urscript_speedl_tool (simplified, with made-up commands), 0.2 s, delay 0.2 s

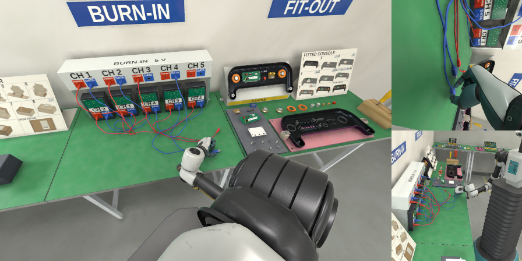R 100 671 435, 70 69 16, -21 0 98, 9, tips 15 29 124, 15 64 125, 6 43 74, -10 40 66, -21 39 60. Base. Head -49 49. Camera 688, 1 76 65, 100 -2 0

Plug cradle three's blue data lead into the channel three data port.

speedl(in_tool([0.000, 0.000, 0.000, 0.00, 0.00, 0.00]), a=5)
rq_move(254)
set_thumb([-0.001, 0.014, 0.000])
set_index([-0.002, 0.000, 0.001])
set_middle([0.000, 0.000, 0.000])
set_ring([0.000, 0.000, 0.000])
set_little([0.000, 0.000, 0.000])
set_base([0.000, 0.000, 0.00])
set_head([0.00, 0.00])
